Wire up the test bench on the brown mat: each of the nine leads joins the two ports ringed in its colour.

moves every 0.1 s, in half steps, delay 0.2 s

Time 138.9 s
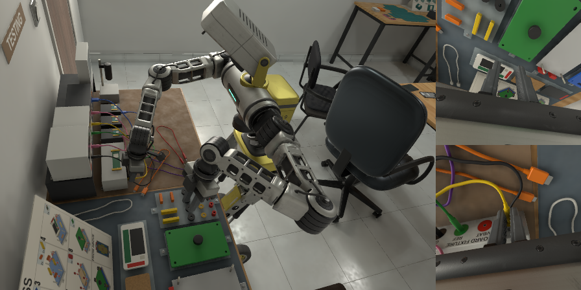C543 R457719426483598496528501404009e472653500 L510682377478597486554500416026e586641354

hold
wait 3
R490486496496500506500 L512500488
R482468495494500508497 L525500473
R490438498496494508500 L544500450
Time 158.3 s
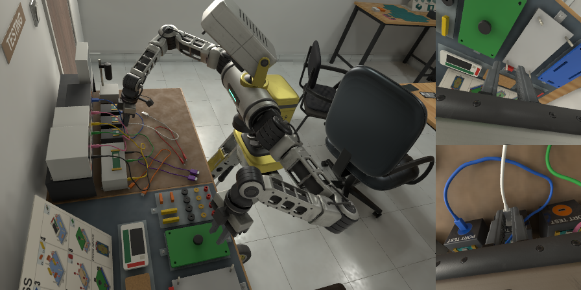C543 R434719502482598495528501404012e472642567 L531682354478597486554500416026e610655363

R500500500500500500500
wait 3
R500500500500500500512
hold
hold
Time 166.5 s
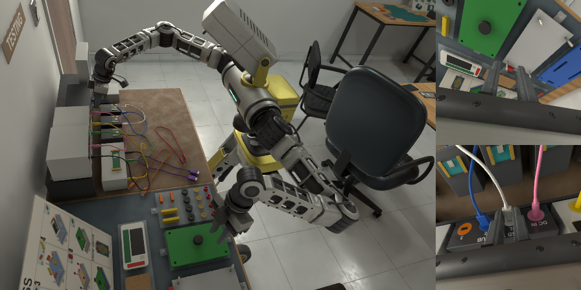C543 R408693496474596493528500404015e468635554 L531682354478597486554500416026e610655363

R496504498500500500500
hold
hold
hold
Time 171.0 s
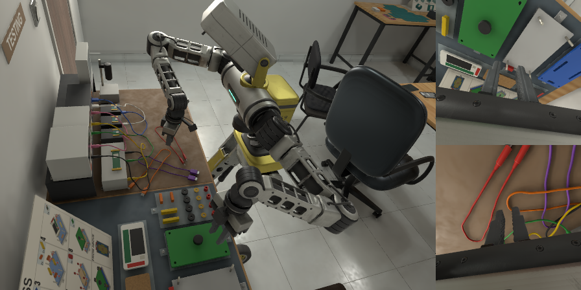C543 R486712473489599503477500403014e464637535 L531682354478597486554500416026e610655363

R490526504
R488538506498500498500
R490544504
R494540502
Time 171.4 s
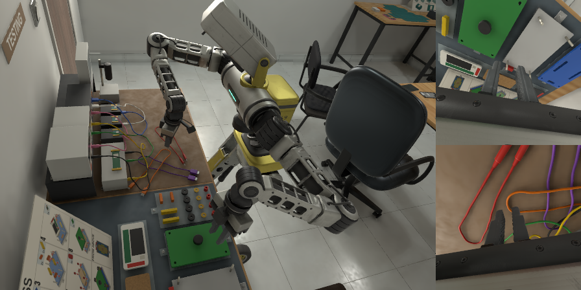C543 R484716473489599503477500403014e464639535 L531682354478597486554500416026e610655363

R498530502e500512494
R500516500
R500506500
hold
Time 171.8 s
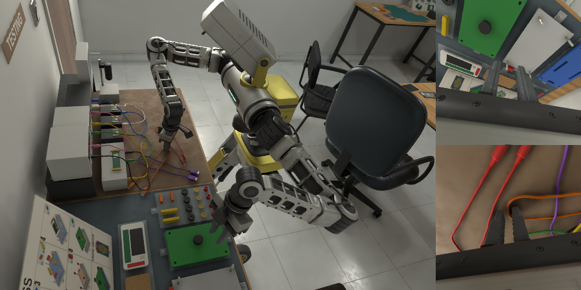C543 R483724474490599502477500403014e464643536 L531682354478597486554500416026e610655363

R500500500
R500500500500500500486
hold
hold
hold
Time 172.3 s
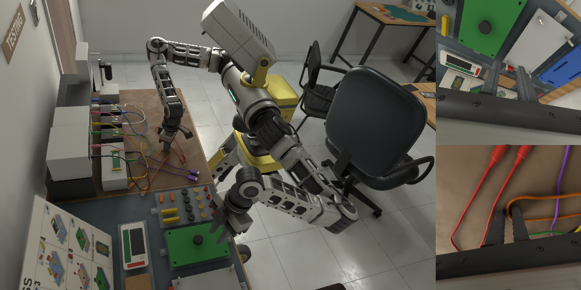C543 R483724474490599502477499403003e464644536 L531682354478597486554500416026e610655363

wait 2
R500486504
R502474512500500496500
R509472532498496490500
R514476555497492482500
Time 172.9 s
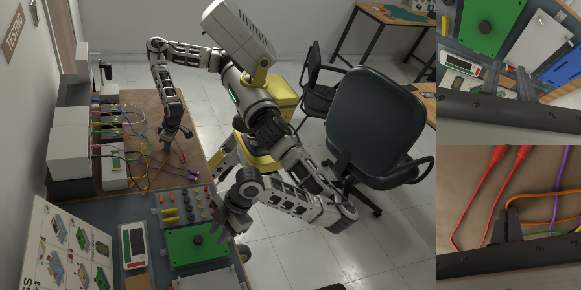C543 R483723474490599502477499403003e464643536 L531682354478597486554500416026e610655363

R517478571497490478500
R513478576497490478500
R499476578497488482500
R483472581499486486500
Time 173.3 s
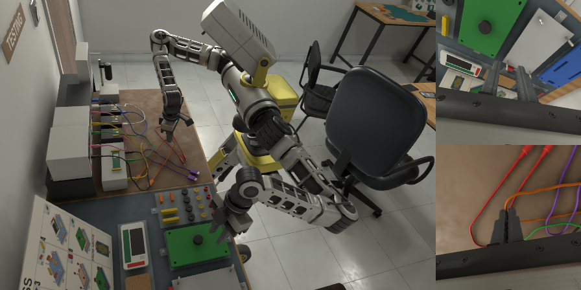C543 R486717486503600499482500402003e468640556 L531682354478597486554500416026e610655363

R469468583502484490500e550484592
R463468582502482494500e551486580
R465468583500482496500e557494574
R473468587500482496500
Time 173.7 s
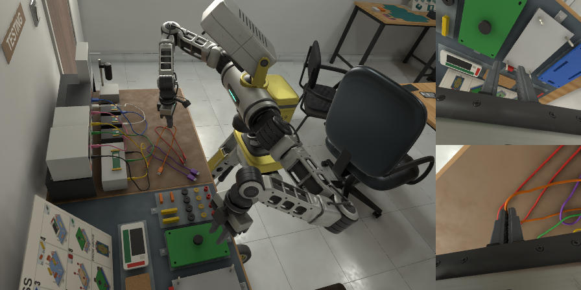C543 R483712501512599499491500400003e476639572 L531682354478597486554500416026e610655363

R480468591502482496500
R482470593502482498500
R484476597502486500500
R486482599
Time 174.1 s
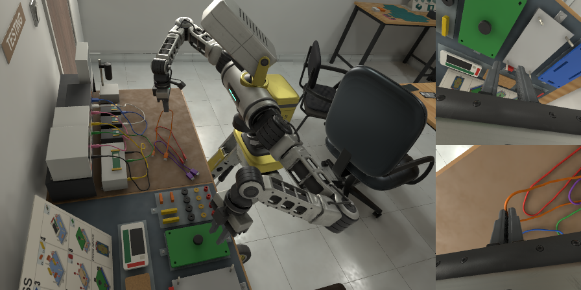C543 R477705520515599500504499400003e489639588 L531682354478597486554500416026e610655363

R488492605502500504500
R490502608500504506500
R494512608500508510500e601540534
R500520604500512510500e599542526
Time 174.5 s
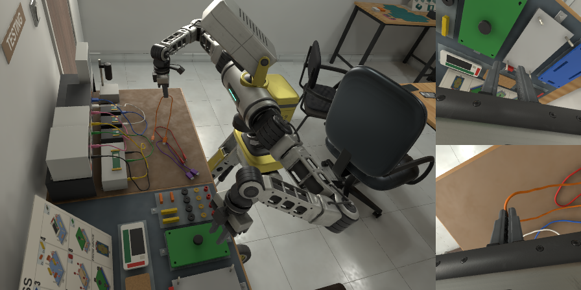C543 R474701541514599501510500400003e507643600 L531682354478597486554500416026e610655363

R506530596500516510500
R512538592502516510500
R517546585502516508500
R521550579502518508500e578520499
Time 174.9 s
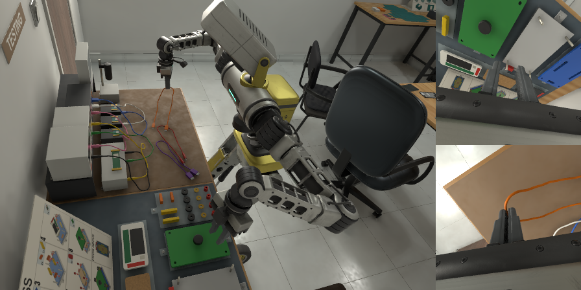C543 R474706566507600499500499400003e533653607 L531682354478597486554500416026e610655363

R521552571500516508500e570518495
R518550559500514506500e554514494
R514542539e532506497
R507532522502504502500e514504497
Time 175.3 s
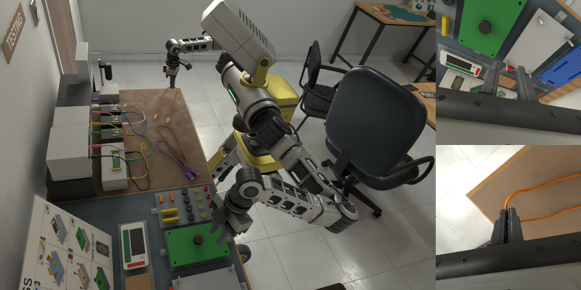C543 R478715580501600500489500401003e545656606 L531682354478597486554500416026e610655363

R504518508
R500504502
R500500500
hold
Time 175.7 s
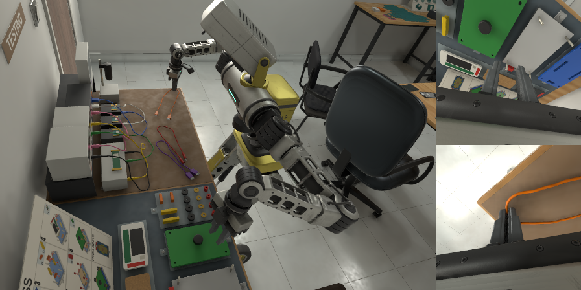C543 R480722586500600500485500401003e549657605 L531682354478597486554500416026e610655363

R500500500500500500521
hold
hold
hold
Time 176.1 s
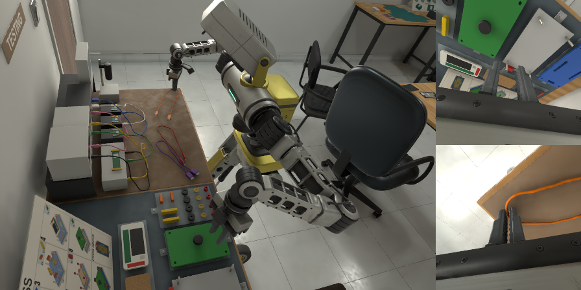C543 R480722586500600500485500401020e549657605 L531682354478597486554500416026e610655363

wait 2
R500482500
R500460500
R500432500500502500500e506500500
R498416496500506500500e500504500
